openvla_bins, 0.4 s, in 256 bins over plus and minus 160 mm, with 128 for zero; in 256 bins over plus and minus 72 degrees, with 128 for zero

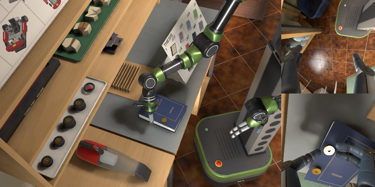R 54 115 1632, 7 51 86, -8 -86 51, 33, tips 0 -25 129, 12 25 130, -12 25 130. L 519 192 1518, -20 59 79, 95 -7 29, 126, tips 0 75 145, 12 -74 147, -12 -74 147. Base. Camera 1485, -8 -54 -84

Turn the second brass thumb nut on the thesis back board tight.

128 128 128 123 82 58 71 128 127 129 128 127 128 128 127 129 128 128 128 128 128 128 255 128 128 128 128 128 128 128 128 128 128 128 128
